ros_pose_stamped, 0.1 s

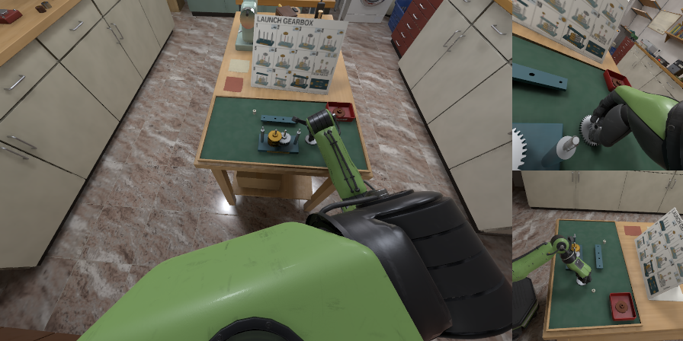R 493 -392 31, 0 0 -100, 62 -78 0, 14, tips 15 31 124, 24 60 126, 7 61 126, -10 40 66. Base. Camera 110 -18 639, 43 -13 -89, -29 -96 0
pose: {position: {x: 0.4926, y: -0.3923, z: 0.0311}, orientation: {x: 0.944, y: 0.330, z: 0.002, w: 0.002}}
gripper: {position: 0.0139}
thumb: {thumb_x: 0.0154, thumb_y: 0.0315, thumb_z: 0.1245}
index: {index_x: 0.0243, index_y: 0.0597, index_z: 0.1261}
middle: {middle_x: 0.0067, middle_y: 0.0612, middle_z: 0.1257}
ring: {ring_x: -0.0100, ring_y: 0.0400, ring_z: 0.0659}
base: {forward: 0.0000, left: 0.0000, turn_left: 0.000}

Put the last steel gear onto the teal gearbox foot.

pose: {position: {x: 0.4920, y: -0.3921, z: 0.0294}, orientation: {x: 0.944, y: 0.330, z: 0.000, w: 0.001}}
gripper: {position: 0.0000}
thumb: {thumb_x: 0.0154, thumb_y: 0.0325, thumb_z: 0.1235}
index: {index_x: 0.0233, index_y: 0.0577, index_z: 0.1251}
middle: {middle_x: 0.0067, middle_y: 0.0609, middle_z: 0.1254}
